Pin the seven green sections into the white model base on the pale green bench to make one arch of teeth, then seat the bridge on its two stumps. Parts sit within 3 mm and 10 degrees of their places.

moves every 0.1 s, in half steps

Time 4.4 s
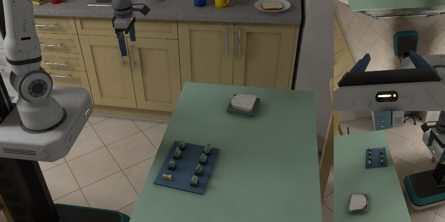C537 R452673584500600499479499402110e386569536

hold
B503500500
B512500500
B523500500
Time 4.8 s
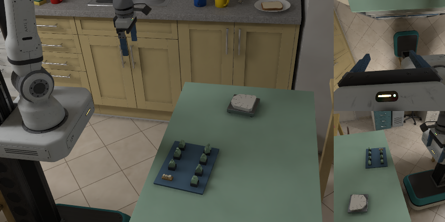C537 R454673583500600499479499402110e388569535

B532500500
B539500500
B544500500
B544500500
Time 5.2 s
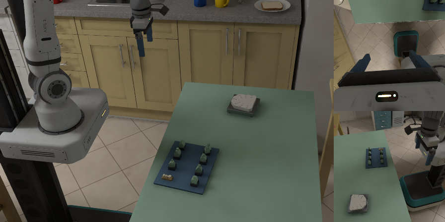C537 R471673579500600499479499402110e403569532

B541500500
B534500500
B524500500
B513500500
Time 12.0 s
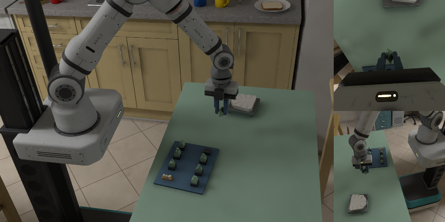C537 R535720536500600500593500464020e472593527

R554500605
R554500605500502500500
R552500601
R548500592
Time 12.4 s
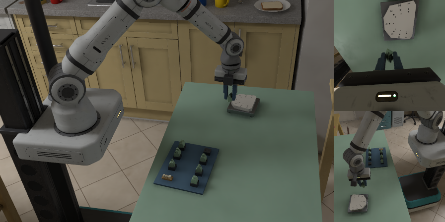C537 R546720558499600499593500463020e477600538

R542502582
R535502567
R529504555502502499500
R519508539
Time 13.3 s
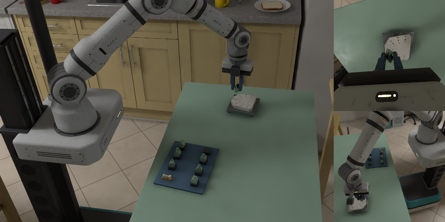C537 R554722574500600500593500462020e483610548

R502502499
R504514494
R508526489500502500500
R507532492
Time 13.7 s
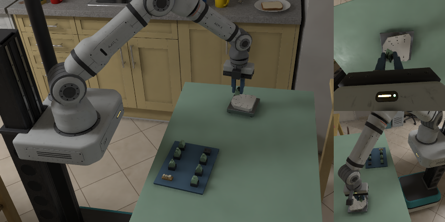C537 R555726572500600500592500461020e484612547

R504528498499502498500
R500518500
hold
hold
hold
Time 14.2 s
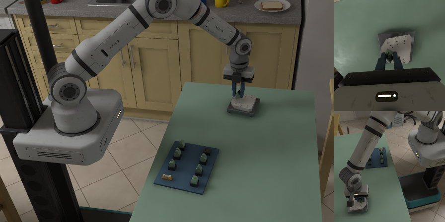C537 R556729572500600500592499461020e485614548

hold
R500500500
R500502500
R500506500
R500508500
R500510500
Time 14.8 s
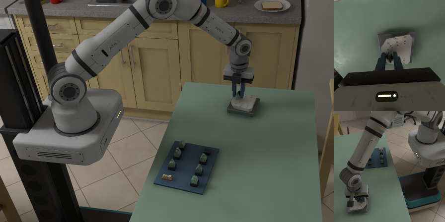C537 R556730572500600500592500461020e486615548

R500512500
R500512500
R500512500
R500510500
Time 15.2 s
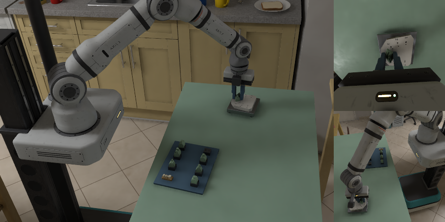C537 R556733572500600500592500461020e487616548

R500508500
R500500500
hold
hold
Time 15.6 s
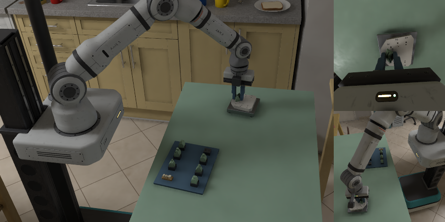C537 R556733572500600500592500461020e487616548

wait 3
R500500500500500500515
R500500500500500500509
hold
hold
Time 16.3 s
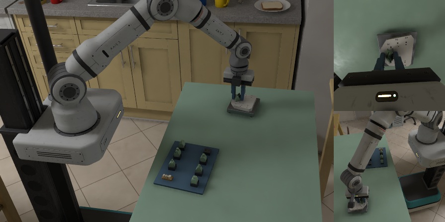C537 R556733572500600500592500461028e487616548

hold
hold
R500490500
R500470500
R494456487
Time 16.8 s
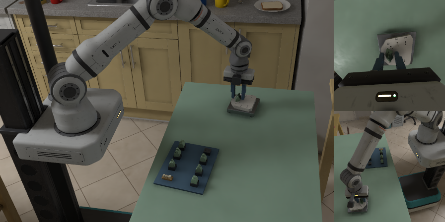C537 R556732572500600500592500461029e486615548

R479458461
R465470433
R455484409
R446494395
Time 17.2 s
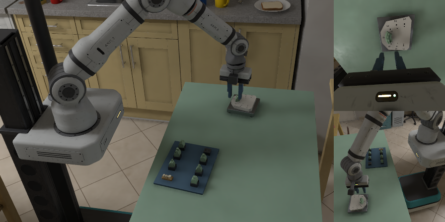C537 R550724560500600500592500461029e481605541

R443498388500498500500
R443498388
R443498388498498501500
R443500388498498501500
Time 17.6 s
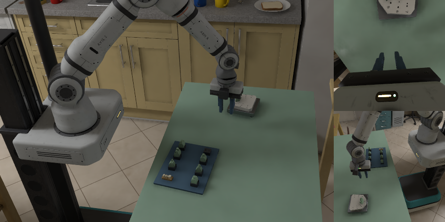C537 R538724537501600500593500462029e475596529

R443500388
R443500388498498501500
R443500388498498501500
R443500388
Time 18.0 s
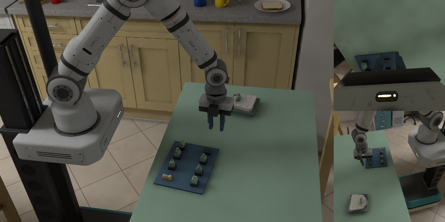C537 R526724513500600500593500463029e470591516

R443500388500498500500
R445500393
R450502402498498501500
R457506417
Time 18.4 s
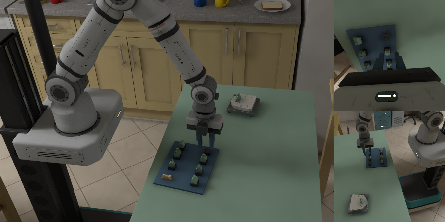C537 R515724491500600501594500465029e465588504

R467514434498498501500
R477522453
R487526473
R493522490
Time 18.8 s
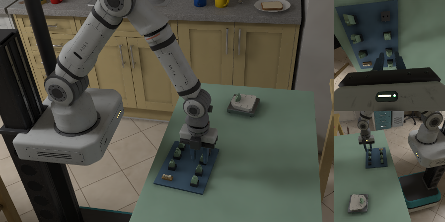C537 R510728480500600500594500466029e465590497

hold
R500502500
hold
hold
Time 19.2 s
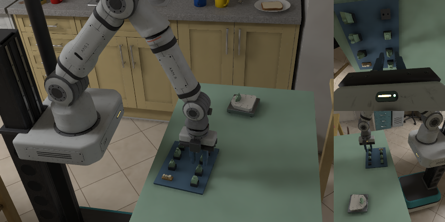C537 R510730480500600500594500466029e466590497

R500516500
R500530500500502500500
R500534500
R500528500
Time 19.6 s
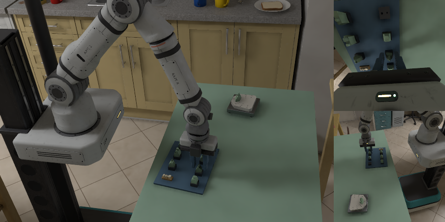C537 R510735480500600500594500465029e469593496

R498516501
hold
R500500500
hold
R500500500500500500471
hold
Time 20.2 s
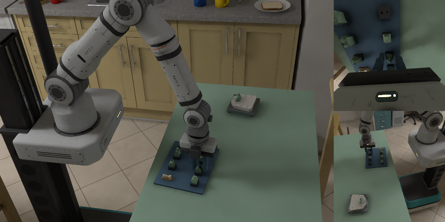C537 R510737480500600500594500465025e470595495

hold
hold
hold
hold
R500482500
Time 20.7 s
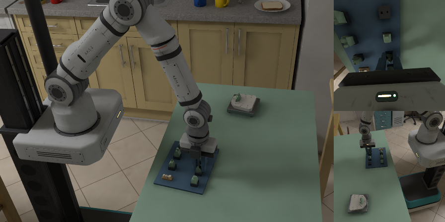C537 R510737480500600500594500465017e470595495

R501462502
R504442509
R511436522500502500500
R527444551500508500500
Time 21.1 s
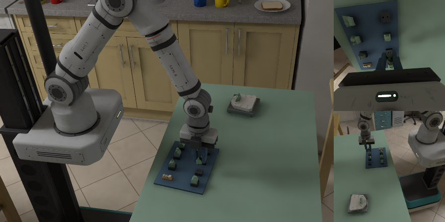C537 R511726482500600500593500464017e464589499

R543458579500516500500
R555478598501522502500
R558492605503528501500
R560500609502532499500
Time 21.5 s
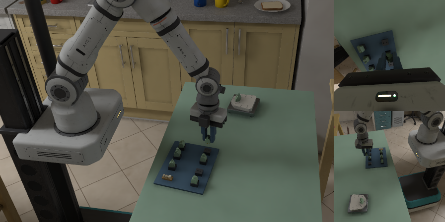C537 R521721501500600500587500451017e465588510

R560502609502534499500
R558500609502534499500
R558500609502536499500
R560500609502536499500
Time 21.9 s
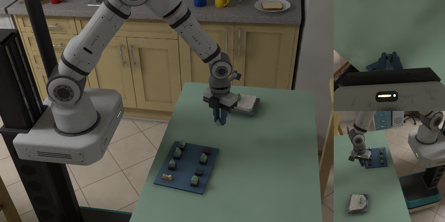C537 R533721523500600499572500431017e471592522

R560500609502534499500
R560500609502534499500
R559500607502534499500
R559500607501534502500
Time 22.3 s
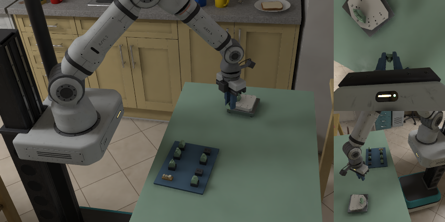C537 R545721546500600500553499415017e477599533

R558500605501534502500
R552500597502532499500
R546502584501528497500
R539502570502522499500
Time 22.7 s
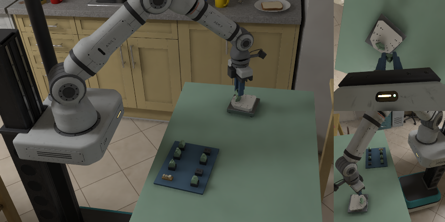C537 R556721566500600499532500405017e483609544

R532506556502514499500
R522508540502508499500
R512508525
R506506513500500500500
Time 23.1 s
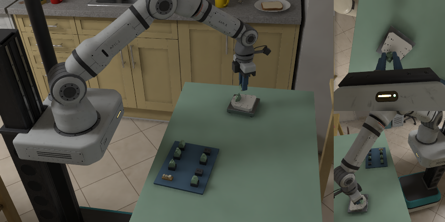C537 R561723575500600500525500403017e486615549

hold
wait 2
R500498500
hold
R500506500
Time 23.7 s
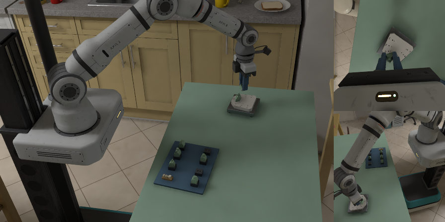C537 R561723576500600500525500403017e486616549

R500522500
R500530500
R500530500
R499520498
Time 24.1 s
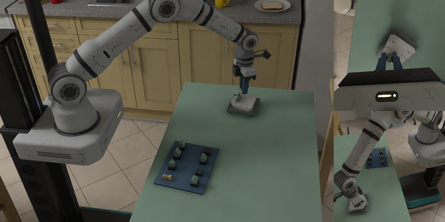C537 R561728576500600500525500403017e488619550

hold
R500500500
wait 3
R500500500
R498502501
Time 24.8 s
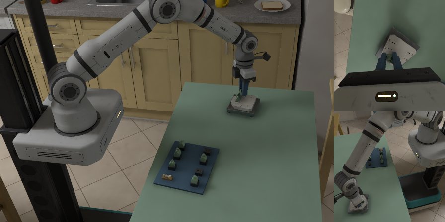C537 R561729576500600500525500403017e488619550

R498504501
R498506501
R499508498
R499510498
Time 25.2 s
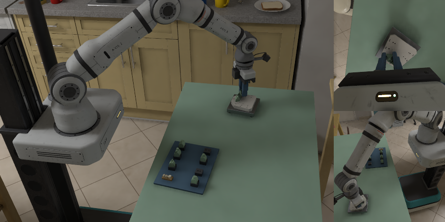C537 R561730576500600500525500403017e488620550

R499514498
R500500500
hold
hold
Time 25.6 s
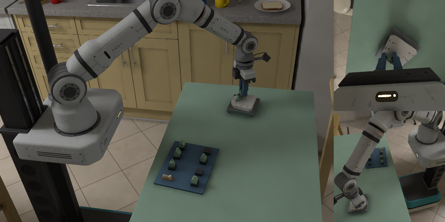C537 R561730576500600500525500403017e488620550

hold
hold
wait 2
R499496498
R499498498
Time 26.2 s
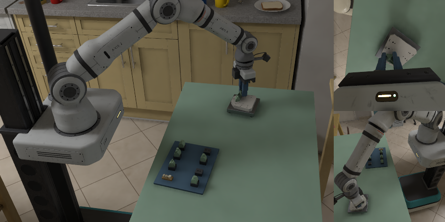C537 R561730576500600500525500403017e488620550

R500502500
R498508501
R498510501
R500512500
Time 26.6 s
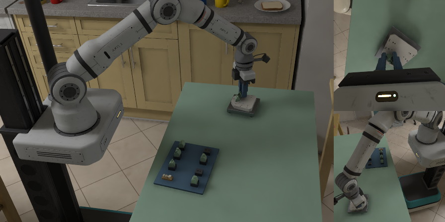C537 R561732576500600500525500403017e488620550

R500512500
R500510500
R500508500
R500508500
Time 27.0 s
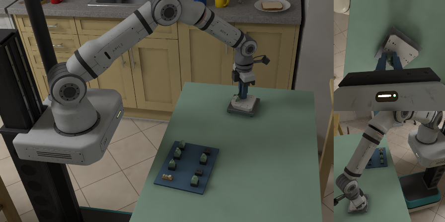C537 R561733576500600500525500403017e489621550

R500510500
R500500500
hold
hold
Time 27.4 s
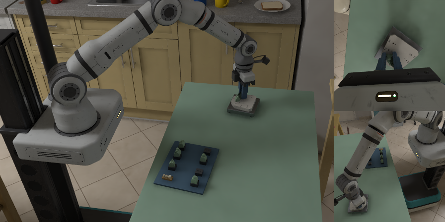C537 R561733576500600500525500403017e489621550

hold
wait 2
R500500500500500500514
R500500500500500500509
hold
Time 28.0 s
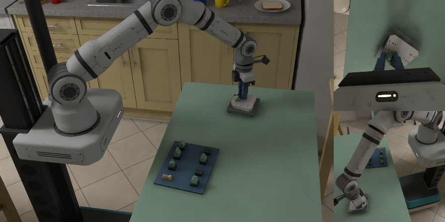C537 R561733576500600500525500403027e489621550

hold
R500496500
R500478500
R496460497
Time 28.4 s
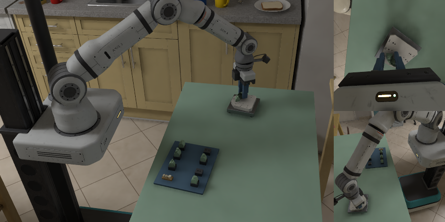C537 R561731576500600500525500403026e489620550

R480454478
R461460452500496500500
R440476429500488500500
R426490414500482500500
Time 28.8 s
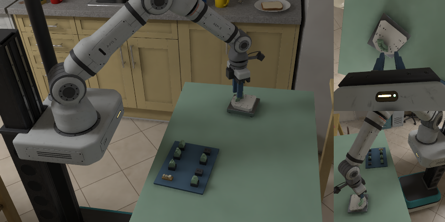C537 R554724567500600500529500404026e483609545

R420498406500476500500
R418498402498470501500
R418498402498466501500
R416500403498466501500
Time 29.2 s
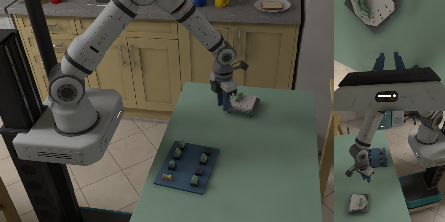C537 R535724545500600500550500414026e475597534

R416500403500466500500
R416500403498466501500
R418500402498468501500
R418500402498468501500
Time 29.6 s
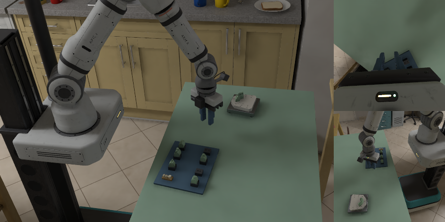C537 R518724524500600500569500428026e467589524

R418500402498466501500
R416500403498466501500
R418500402498466501500
R420500406498466501500
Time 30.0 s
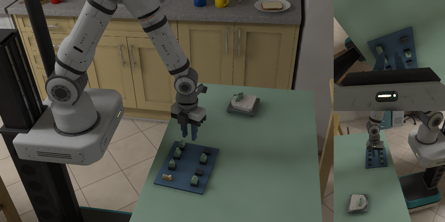C537 R501724504500600500585500447026e459583512

R425502412498468501500
R434504421498472501500
R448512434498478501500
R460520451498486501500
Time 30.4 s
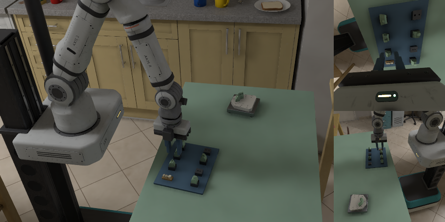C537 R489726489500600500593500464026e454581503

R476524469498492501500
R488524486
R497516495500500500500
hold
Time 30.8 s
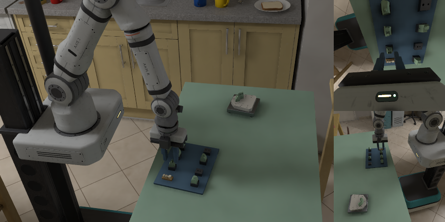C537 R486730486500600500594500466026e456583499

hold
hold
R500516500
R500532500
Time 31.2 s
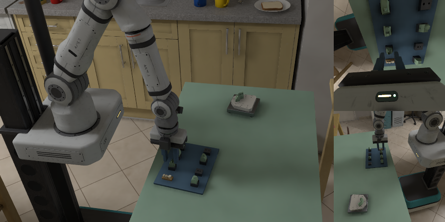C537 R486732486500600500594500466026e457584498

R500536500
R500528500500498500500
R500514500
hold
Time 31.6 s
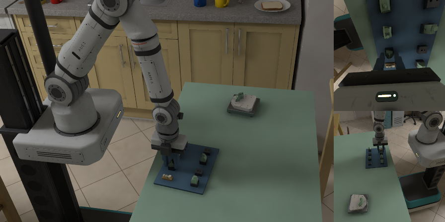C537 R486737486500600500594500467026e462588496

hold
hold
R500500500500500500474
hold
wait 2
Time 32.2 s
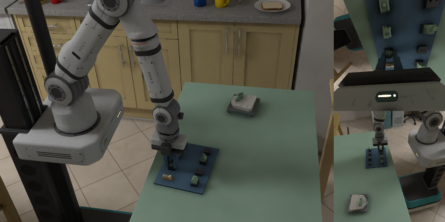C537 R486737486500600500594500467018e462588496

hold
hold
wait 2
R500482500
R501464502
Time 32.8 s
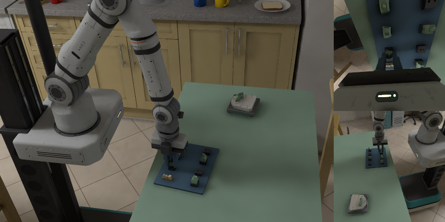C537 R487736486500600500594500466017e461588496

R504444507
R513436518500498500500
R536442540500494500500
R559458565500488500500
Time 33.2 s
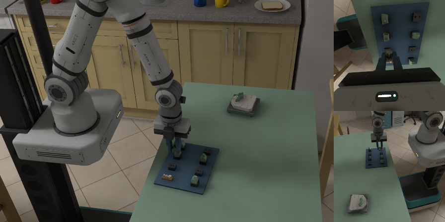C537 R490724490500600500595500468017e452580503

R574478582500480500500
R579492588500474500500
R580500590502470499500
R583502591502468499500
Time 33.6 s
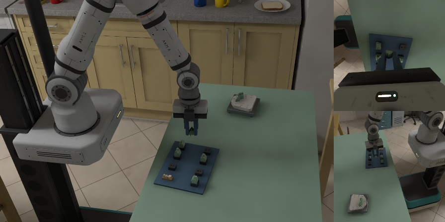C537 R507721510500600499599500488017e458582514

R583500591502468499500
R583500591502470499500
R583500591502470499500
R583502591502468499500
